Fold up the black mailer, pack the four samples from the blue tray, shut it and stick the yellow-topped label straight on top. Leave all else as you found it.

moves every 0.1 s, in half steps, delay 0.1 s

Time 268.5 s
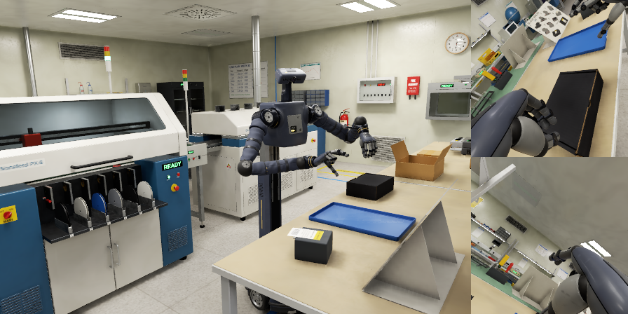C511 R632600677567542439531409471096t515488623i524606624m506607625r490540567l479539560e511606706 L687601737500599490496510599012t515467624i521440626m504440625r488439621l472437609e699588838

R498500499 B500500433
B500500429
B500500425
B500500423
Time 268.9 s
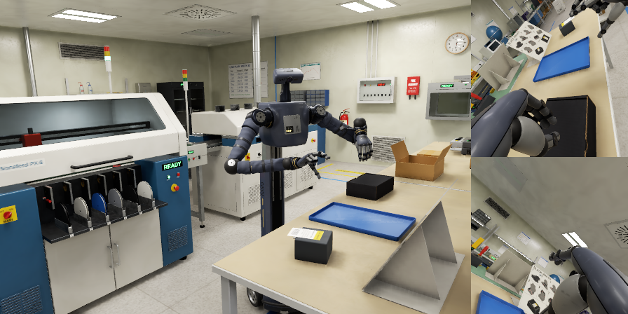C511 R605600668553542426525409466096t515488623i524606624m506607625r490540567l479539560e493606721 L671601715498599490516510598012t515467624i521440626m504440625r488439621l472437609e703588812

L498498499 B500500421
B500500419
B500500417
B500500417
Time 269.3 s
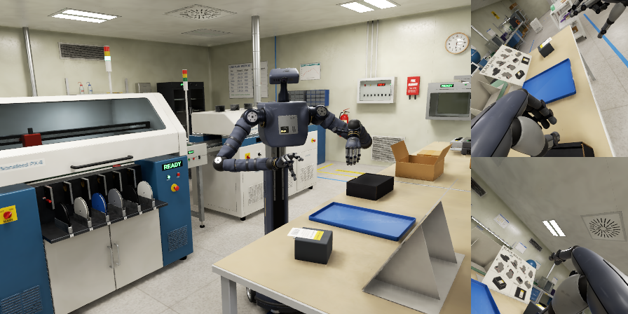C511 R572600664533542416516409461096t515488623i524606624m506607625r490540567l479539560e476606743 L648601694496599491539510591012t515467624i521440626m504440625r488439621l472437609e702588780

B500500416
B500500416
B500500417
B500500419
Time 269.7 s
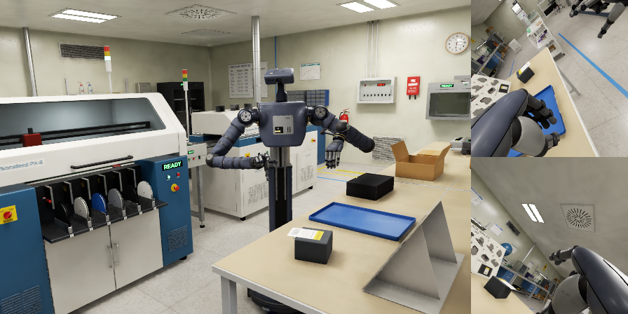C511 R537600670511542410505409458096t515488623i524606624m506607625r490540567l479539560e464606770 L618601679494600492561510578012t515467624i521440626m504440625r488439621l472437609e692588748

B500500420
B500500422
B500500425
B500500429
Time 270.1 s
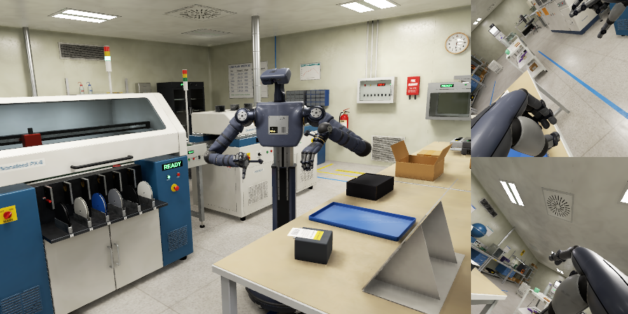C511 R506600683489542410495409458096t515488623i524606624m506607625r490540567l479539560e460606798 L586601672492600494579510561012t515467624i521440626m504440625r488439621l472437609e676588721

B500500432
B500500436
B500500440
L502500501 B500500446
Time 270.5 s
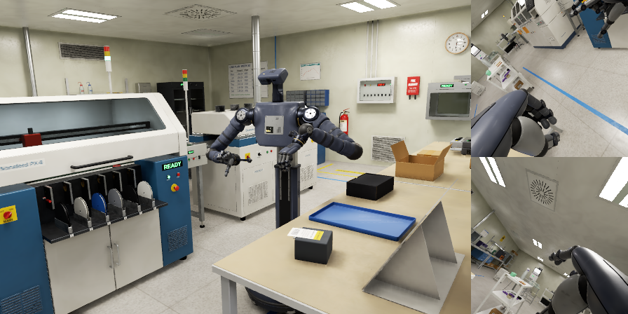C511 R482600700470542415486409460096t515488623i524606624m506607625r490540567l479539560e462606822 L559601673491600496590510543012t515467624i521440626m504440625r488439621l472437609e656588702

B500500451
B500500456
B500500461
R501500498 B500500468
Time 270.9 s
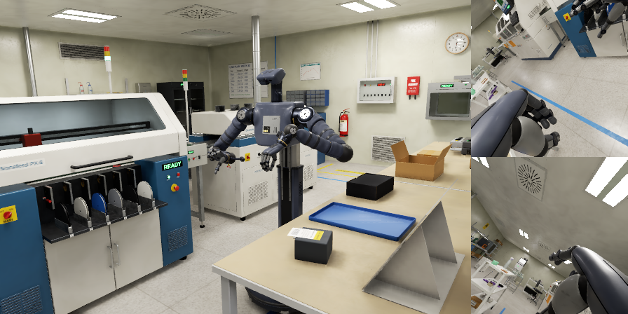C511 R468600715457542420480409463096t515488623i524606624m506607625r490540567l479539560e466606840 L539601677490600497595510529012t515467624i521440626m504440625r488439621l472437609e640588690

L501500498 B500500474
B500500480
L503500499 B500500486
R503500499 B500500493
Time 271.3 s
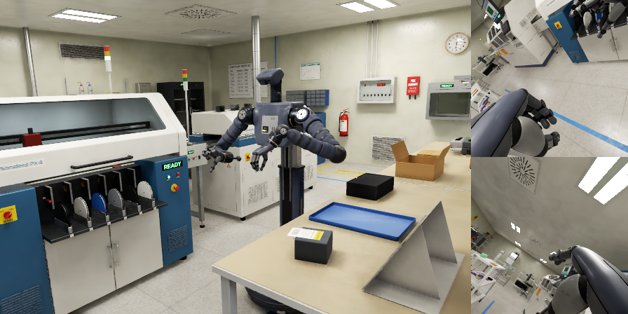C511 R461600725450542424477409465096t515488623i524606624m506607625r490540567l479539560e470606848 L529601680490600498597510520012t515467624i521440626m504440625r488439621l472437609e630588685

B501500498
B506500500
B513500501
B519500501
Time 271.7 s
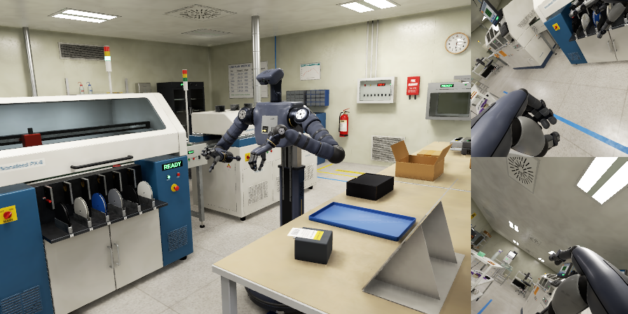C511 R460600726449542425476409465096t515488623i524606624m506607625r490540567l479539560e470606849 L527601680490599498598510519012t515467624i521440626m504440625r488439621l472437609e628588684

B525500500
B532500500
B538500500
B543500499
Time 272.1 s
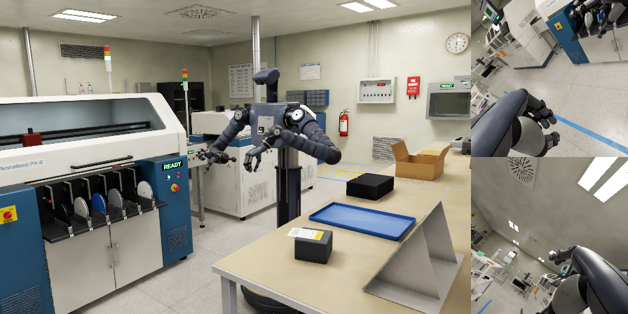C511 R452600718449542425476409465096t515488623i524606624m506607625r490540567l479539560e462606841 L519601672490599498598510519012t515467624i521440626m504440625r488439621l472437609e621588676

B548500499
B553500499
B557500499
B561500499
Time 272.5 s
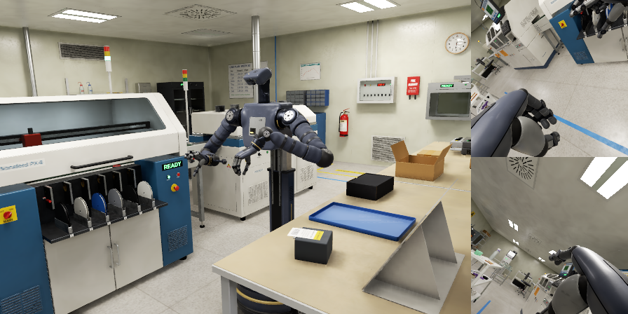C511 R437600703449542425476409465096t515488623i524606624m506607625r490540567l479539560e448606826 L505601657490599498598510519012t515467624i521440626m504440625r488439621l472437609e606588661

B564500499
B567500499
B569500499
B571500499
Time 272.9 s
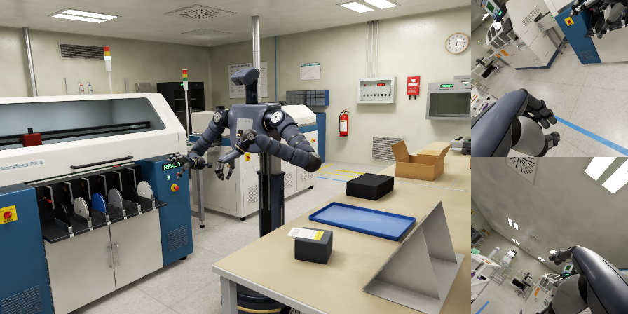C511 R417600683449542425476409465096t515488623i524606624m506607625r490540567l479539560e428606806 L485601637490599498598510519012t515467624i521440626m504440625r488439621l472437609e586588640

B572500499
B572500499
B571500499
B570500499
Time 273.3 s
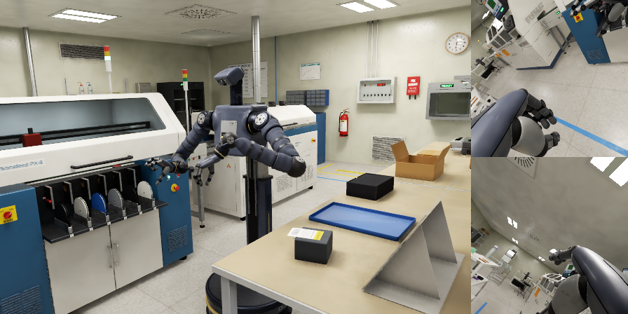C511 R395600660449542425476409465096t515488623i524606624m506607625r490540567l479539560e406606784 L462601615490599498598510518012t515467624i521440626m504440625r488439621l472437609e564588618

B569500499
B567499499
B564499499
B561500500
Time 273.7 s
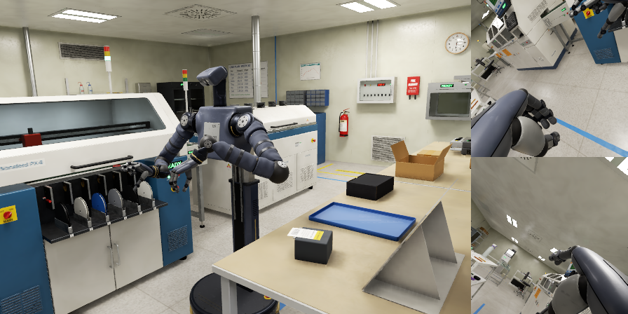C511 R373600639448542426476409465096t515488623i524606624m506607625r490540567l479539560e385606763 L440601593490599498598510518012t515467624i521440626m504440625r488439621l472437609e541588596

B557500501
B553500500
B548500499
B543500499
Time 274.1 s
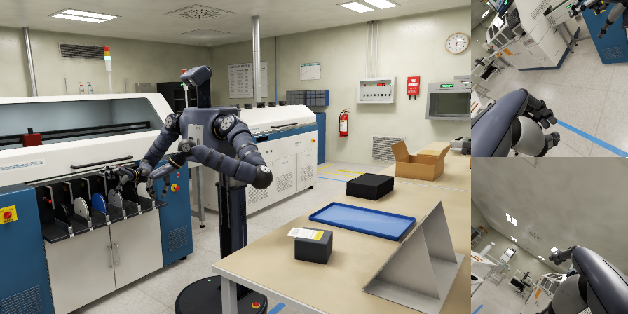C511 R355600621448542426476409465096t515488623i524606624m506607625r490540567l479539560e367606745 L422601575490600498598510518012t515467624i521440626m504440625r488439621l472437609e523588577

B537500499
B531500500
B525500500
B519500500
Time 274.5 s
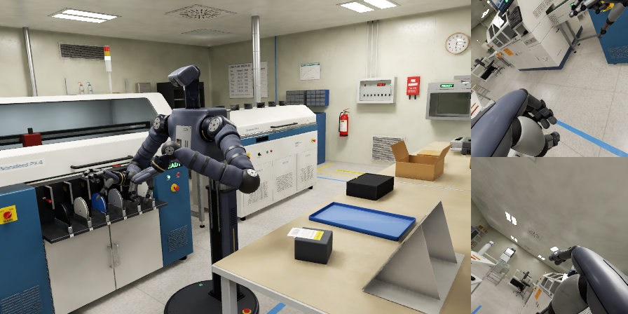C511 R342601609448543426476409465096t515488623i524606624m506607625r490540567l479539560e355606733 L409602563490600498598510518012t515467624i521440626m504440625r488439621l472437609e511588565

B513500500
hold
B501500502
B500500506
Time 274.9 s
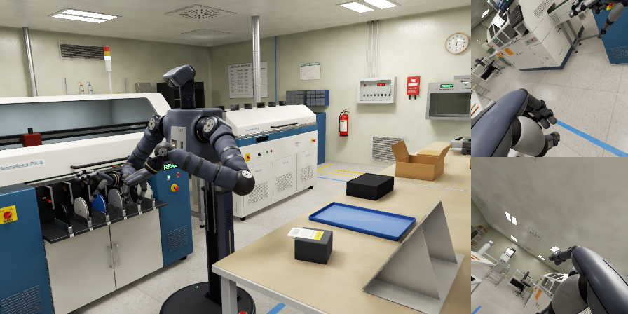C511 R338601605448543426476409465096t515488623i524606624m506607625r490540567l479539560e351606729 L405602559490600498598510518012t515467624i521440626m504440625r488439621l472437609e507588561

B500500513
B500500521
L501502498 B500500527
R501500498 L503500499 B500500533
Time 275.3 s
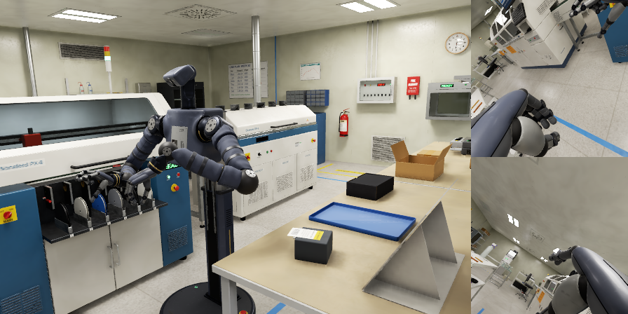C511 R341600601451542424477409464096t515488623i524606624m506607625r490540567l479539560e349606725 L410601557490600498597510521012t515467624i521440626m504440625r488439621l472437609e511588563

R503498499 B500500539
B500500545
L503500499 B499500550
B500500555
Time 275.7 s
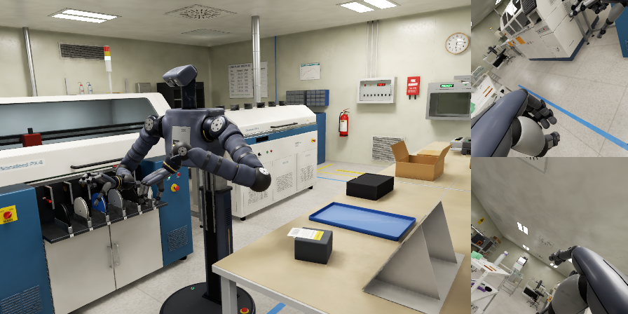C511 R351600588460542419481409462096t515488623i524606624m506607625r490540567l479539560e345606712 L425601553491599497594510532012t515467624i521440626m504440625r488439621l472437609e525588571

B500500559
B500500564
B500500568
R502500501 B500500572
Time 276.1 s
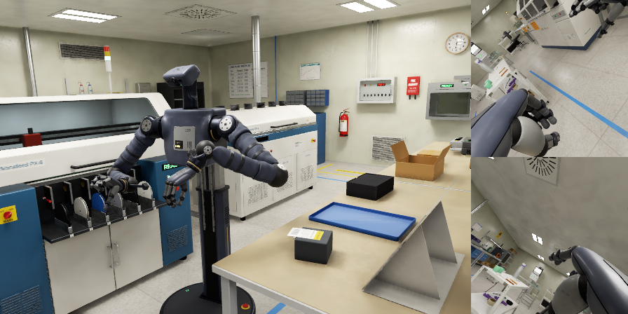C511 R369600571476542413489409459096t515488623i524606624m506607625r490540567l479539560e341606692 L448601550491599495587510549012t515467624i521440626m504440625r488439621l472437609e544587586

R503500499 B500500575
B500500578
B500500580
B500500581
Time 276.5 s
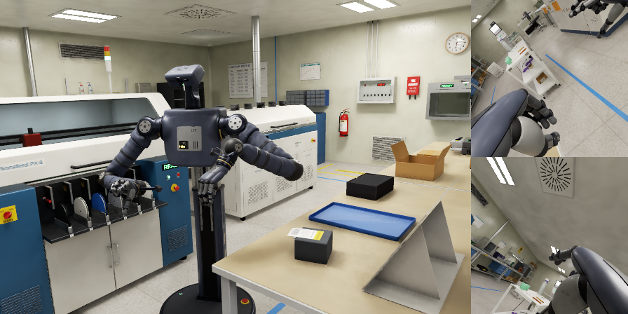C511 R397600554496542409498409458096t515488623i524606624m506607625r490540567l479539560e341606665 L478601552493599493573510567012t515467624i521440626m504440625r488439621l472437609e563587608

B500500582
B500500583
B500500584
B500500584
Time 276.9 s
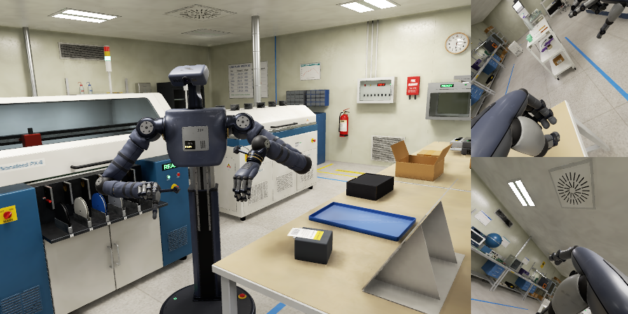C511 R430600544519542411509409459096t515488623i524606624m506607625r490540567l479539560e348606637 L509601562494599492554510584012t515467624i521440626m504440625r488439621l472437609e577587638

B500500583
B500500581
B500500579
B500500577
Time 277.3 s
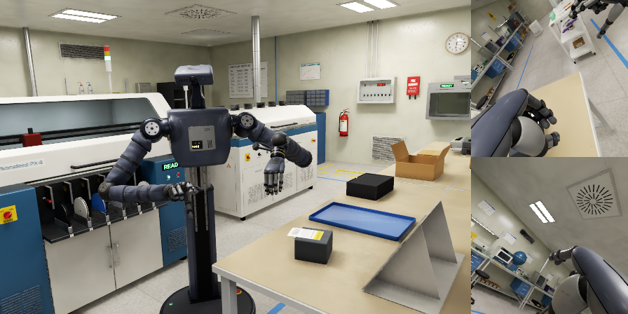C511 R465600542541542419519409462096t515488623i524606624m506607625r490540567l479539560e362606612 L537601580497599490531510595012t515467624i521440626m504440625r488439621l472437609e584587670

B500500574
B500500571
B500500567
B500500563
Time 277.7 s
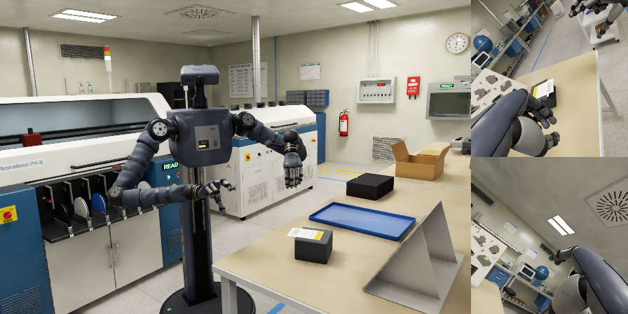C511 R496600548558542430527409467096t515488623i524606624m506607625r490540567l479539560e380606593 L558601601499599490509510599012t515467624i521440626m504440625r488439621l472437609e582587700

B500500558
R498500499 B500500553
B500500548
B500500542
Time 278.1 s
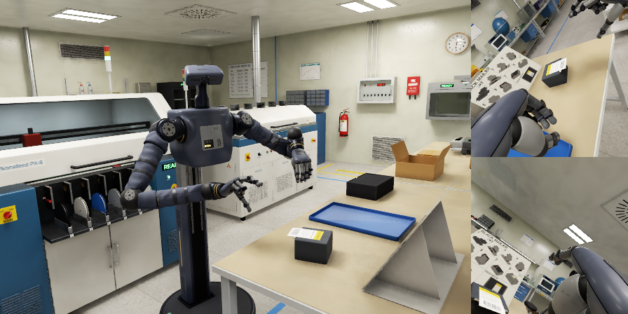C511 R519600558570542442533409473096t515488623i524606624m506607625r490540567l479539560e397606581 L570601621501599490491510599012t515467624i521440626m504440625r488439621l472437609e576587723

B500500536
R498500499 B500500531
L499500497 B500500525
B500500518
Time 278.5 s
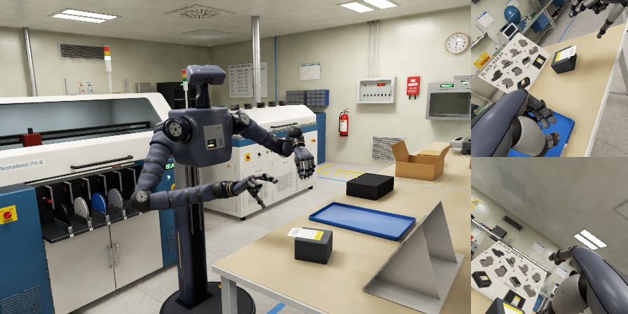C511 R532600566576542451536409477096t515488623i524606624m506607625r490540567l479539560e409606575 L576601635502599490479510597012t515467624i521440626m504440625r488439621l472437609e570587737

R496500498 L499500497 B500500511
B500500505
hold
hold
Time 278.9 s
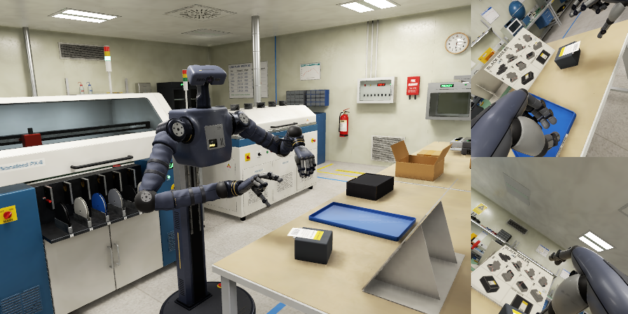C511 R536600569578542454536409478096t515488623i524606624m506607625r490540567l479539560e412606573 L578601640502599490475510596012t515467624i521440626m504440625r488439621l472437609e568588741

R488516477500496500500t500502501i500498501m500497500
R475532457500494500500t500510501i500489501m500489500
R474540450500494500500t500511501i500488501m500488500
R479542452500494500500t500513500i500489500m500488500
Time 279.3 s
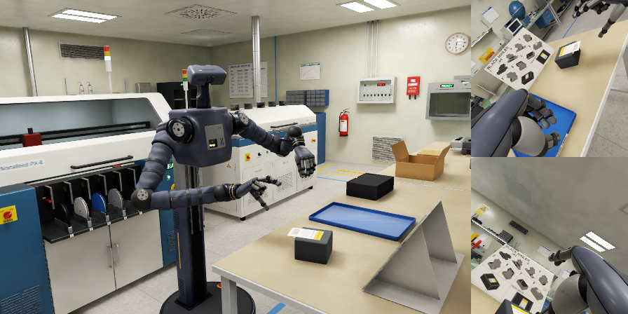C511 R534604565579542456537409479095t515492624i524601626m506602625r490540567l479539560e408603572 L578601640502599490475510596012t515467624i521440626m504440625r488439621l472437609e568588741

R488544458500494500500t500512500i500490500m500488500
R494546463500494500500t500513500i500489500m500488500e495490491
R501548468500496500500t500514500i500489500m500488500e505496493
R504548471500496500500t500512500i500489500m500488500
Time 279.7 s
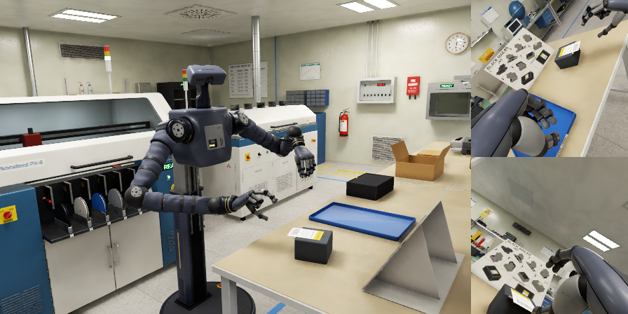C511 R531614555581542459538409481062t515508624i524585626m506585625r490540567l479539560e404600570 L578601639502599490475510596012t515467624i521440626m504440625r488439621l472437609e568588741

R509544473t500510500i500488500m500488500
R513540475500498500500t500505500i500493500m500497500
R519532480t501507499i500495499m500496499r500500499l500501499
R524522484t500501500i500497500m500496500
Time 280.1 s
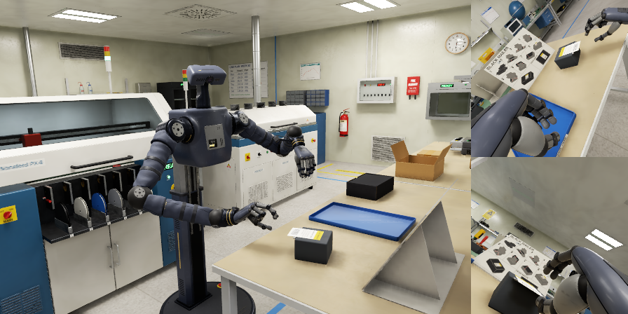C511 R533624549582542461538409482035t515521624i524572626m506572625r490540567l479539560e408601570 L578601639503599490475510596012t515467624i521440626m504440625r488439621l472437609e568588741

R526516485i500498500m500499500
R525512487t501514497i499492498m500494498r500500498l500500499
R517508492t500502500i500499500m500499500r500500501l500500501
Rt500507498i500496499m500496499r500501500l500499500
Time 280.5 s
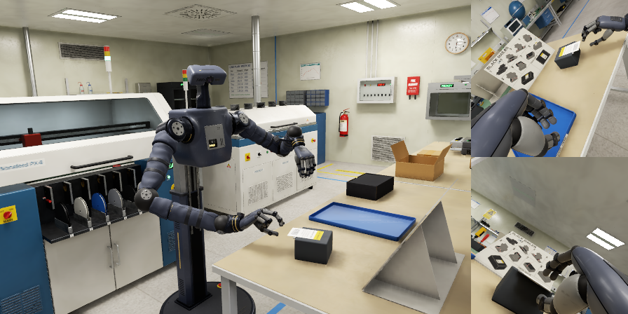C511 R538628546582542461538409482026t515527624i523567625m506569624r490540565l479540559e414604570 L578601639502599490475510596012t515467624i521440626m504440625r488439621l472437609e568588741

Rt499494501i501503501m500501501r500500501l500500501
Rm500501501
Ri500503501
Rt500498501
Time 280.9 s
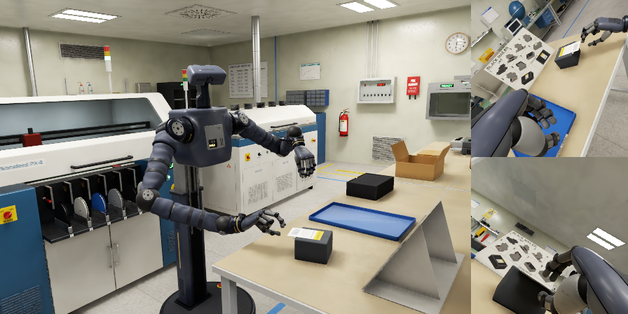C511 R539628546582542461538409482025t515527624i524567625m506567625r490540566l479539559e415604570 L578601639502599490475510596012t515467624i521440626m504440625r488439621l472437609e568588741

hold
R498500499
R496500498
hold
hold
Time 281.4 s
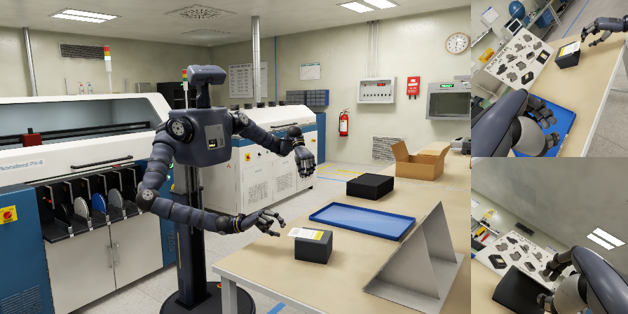C511 R539628545582542461538409482028t515525625i524568626m506568625r490540566l478539560e415604570 L578601639502599490475510596012t515467624i521440626m504440625r488439621l472437609e568588741

hold
R516500494500498500500t500504499i500498499m500499499
R532500485t501512497i499494498m500495498r500501498l500500498
R538502482t500505499i500498499m500498499r500500499l501500500
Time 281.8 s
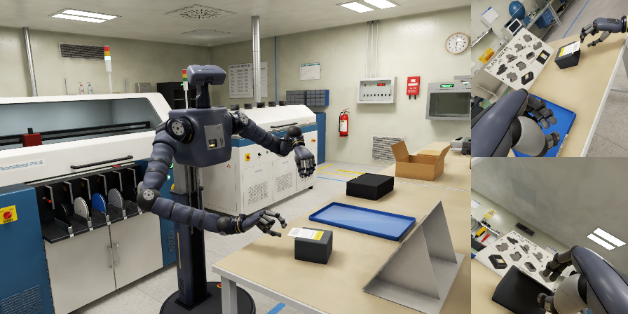C511 R541628544582542462538409482025t515527624i523567625m506567625r490540566l478539560e416604569 L578601639503599490475510596012t515467624i521440626m504440625r488439621l472437609e568588741

R536502483t501510497i500495499m500495499r500500498l501500499
R536500483t502517494i499492498m500492497r500500497l500500497
R532502485t502517494i499491498m500492497l500500497
R519502491t499488504i501505502m500505503r500500502l500500502
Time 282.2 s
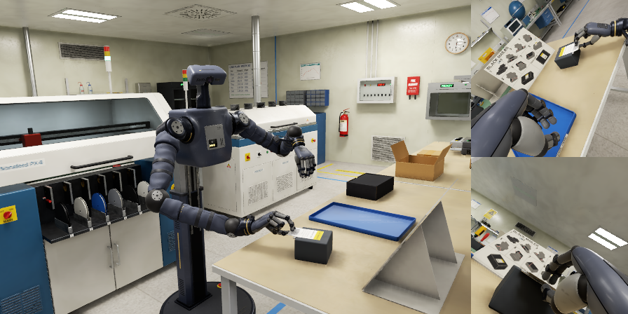C511 R549628540582542462538409482000t517544619i523559623m506559622r490540563l479540557e424605569 L578601639503599490475510596012t515467624i521440626m504440625r488439621l472437609e568588741

R510502496t498480507i501507503m500507504r500500502l500500502
Rt498480505i501507502r500500502l500500502
Rt499487502i500502500r500500502l500500501
R499498502500498500500
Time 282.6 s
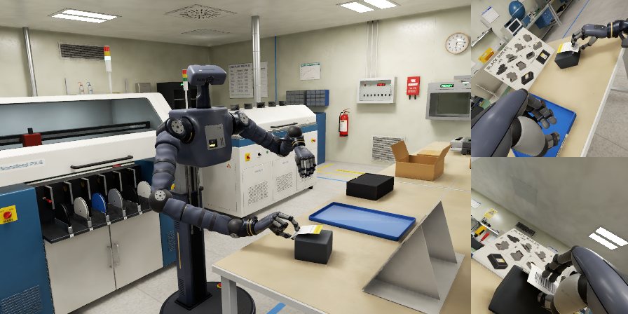C511 R551629539582542462538409482025t514526625i524566626m506566626r490540565l478539559e427605569 L578602639502600490475510596012t515467624i521440626m504440625r488439621l472437609e568588741

Rt500501500r500500501
R498500499t501506499
Rt501511499i500496500m500494499
hold
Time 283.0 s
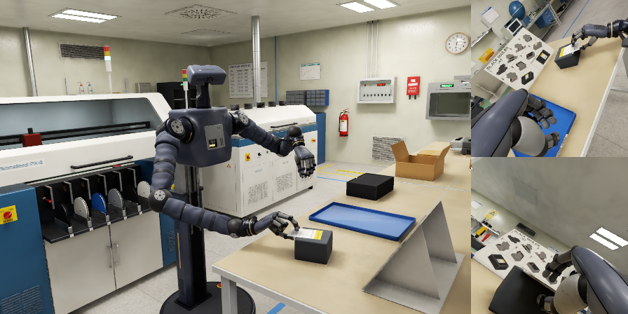C511 R551629540583542463539409483025t515526625i524566625m506566626r490540566l478539559e427605568 L578601639502599490475510596012t515467624i521440626m504440625r488439621l472437609e568588741

Ri500496500m500495500
Rt500504500i500495500m500496500
Rt500504500m500496500
Rt500504500i500495500m500495500
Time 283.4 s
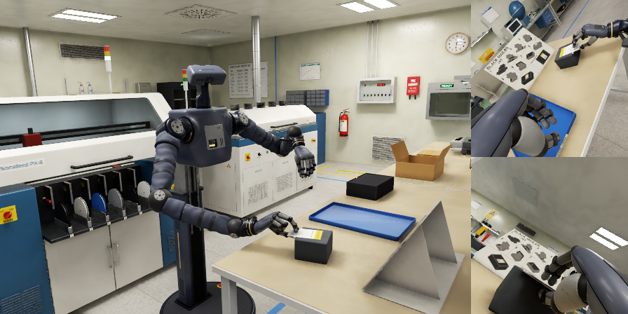C511 R551629540583542463538409483010t515533624i524559625m506558625r490540566l478539559e427605568 L578601639502599490475510596012t515467624i521440626m504440625r488439621l472437609e568588741

Rt500505500i500495500m500495500
Rt499505500i500495500m500501500
Rt499505500i500496500m500501500
Rt500504500i500498500m500499500
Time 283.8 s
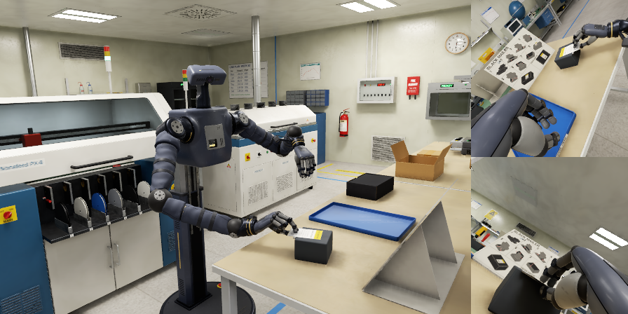C511 R551628540583542463538409483002t515539625i524555626m506556626r490540566l478539559e427604568 L578601639502599490475510596012t515467624i521440626m504440625r488439621l472437609e568588741

Rt501504498i499496498m500496498r500500499
Rt501507496i498494497m500494497r500500497l501500497
R503502499t501507497
Rm499496499r500500497
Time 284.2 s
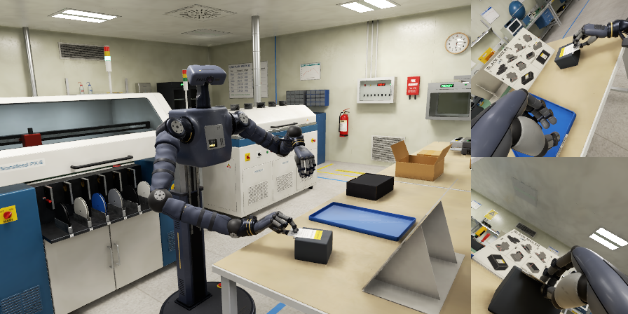C511 R551628540583542463538409483000t515541623i524554625m507555625r490540564l479539558e427604568 L578601639502599490475510596012t515467624i521440626m504440625r488439621l472437609e568588741

Rr500500497l501500498
R495502502r500500497l500500498 L500500500
R482498507t501506498r500500497l500500498
R469494513m500496498r500500497l500500498
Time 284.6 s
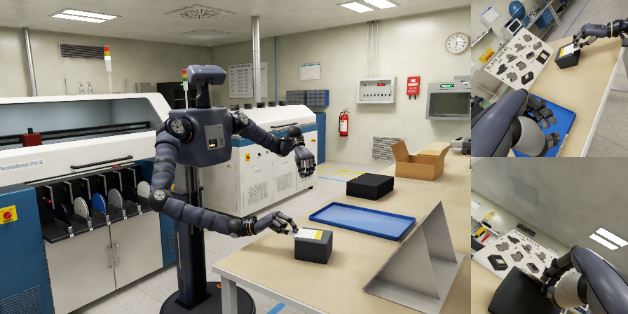C511 R551628540583542463538409483000t515541624i524554625m506555626r490540561l479540555e427604568 L578602639502600490475510596012t515467624i521440626m504440625r488439621l472437609e568588741

R455488520
R449478522m500495498r500501498l500501498
R452472521
R454470522
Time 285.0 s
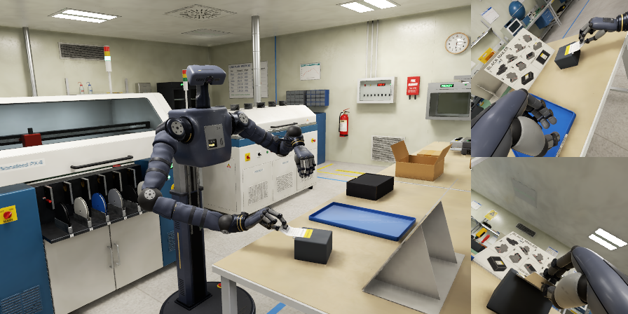C511 R541625544583542463538409483000t515542624i523553625m506554625r491540558l479540552e418603568 L577601640503599490476510596012t515467624i521440626m504440625r488439621l472437609e568588741

R453468524t500506498m500497499r499501499l500501499
R455460524
R458448521
R475436524500504500500i500497499r500501499
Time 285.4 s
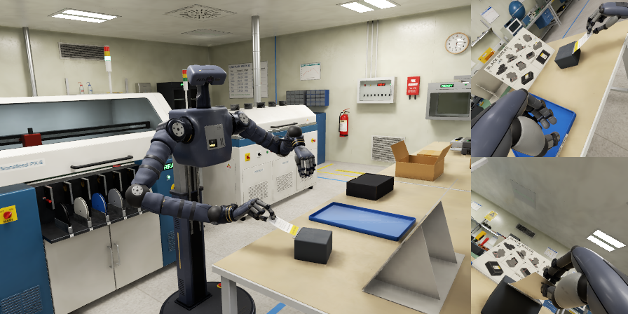C511 R531617549583542463539409483000t515541624i523553625m507553625r490541557l478541551e406599568 L578601639502599490475510596012t515467624i521440626m504440625r488439621l472437609e568588741

R500428537500508500500e493494497
R519426547500512500500e518508499
R529426554500514500500e538522503
R525442548500512500500
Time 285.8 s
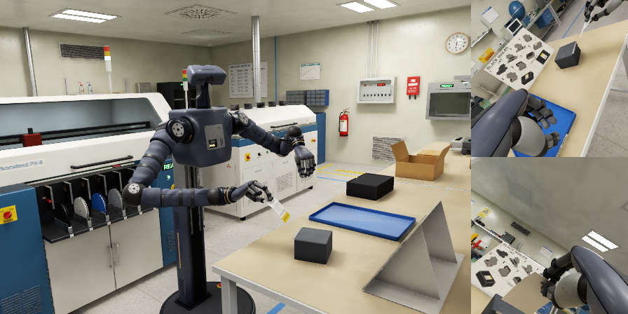C511 R531601557580543457537410480000t515541624i524553625m507553625r490542556l478541551e403597567 L578601639502599490475510596012t515467624i521440626m504440625r488439621l472437609e568588741

R511470524
hold
hold
hold
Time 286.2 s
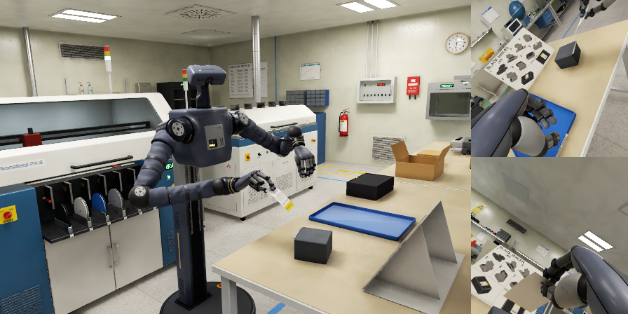C511 R533595562578543454537410478000t515541624i524553625m507553625r490542556l478541551e409600568 L578601640502599490475510596012t515467624i521440626m504440625r488439621l472437609e568588741

hold
hold
R504500502
hold
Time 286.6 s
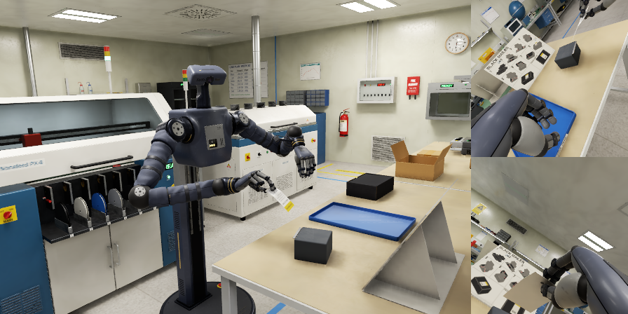C511 R534595562578543454537409478000t515541624i524553625m507553625r490542556l478541551e408600568 L578601640502599490475510596012t515467624i521440626m504440625r488439621l472437609e568588741

hold
hold
R498498499
B500500495
B500500489
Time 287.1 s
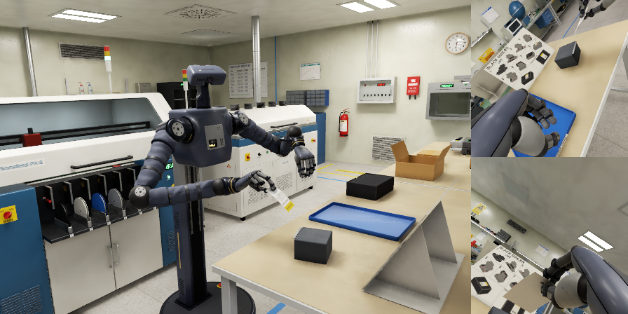C511 R534595562578542454537409478000t515541624i524553625m507553625r490542556l478541551e409600568 L578601639502599490476510596012t515467624i521440626m504440625r488439621l472437609e568588741

B500500481
Rt501507497r500501499 B500500475
L499500497 B500500469
R498500499 B500500463
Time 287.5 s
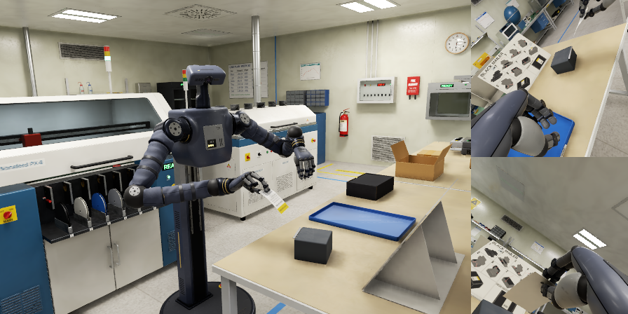C511 R526595557575543449535409476000t516541623i524553625m507553625r490543556l478541551e403600571 L575601632502599490482510598012t515467624i521440626m504440625r488439621l472437609e571588735

B500500457
R498500499 B500500452
R498500499500502500500 B500500448
L498500499 B500500443
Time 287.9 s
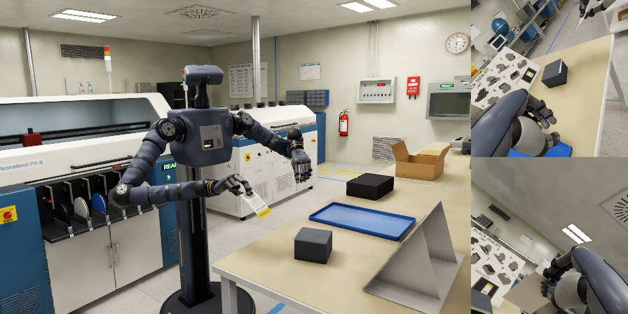C511 R508595548567543439531409471000t516541623i524553625m507553625r490543556l478541551e389600578 L567601616500599490495510599012t515467624i521440626m504440625r488439621l472437609e577588719

B500500438
L498498499 B500500433
B500500430
L498500499 B500500427
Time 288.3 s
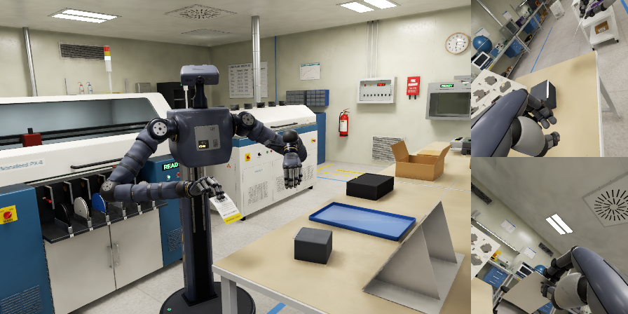C511 R482595540554543427525410466000t516541623i524553625m507553625r490543556l478541551e372600592 L553601594498599490515510598012t515467624i521440626m504440625r488439621l472437609e583588695

B500500424
B500500421
R497500501 B500500419
B500500418
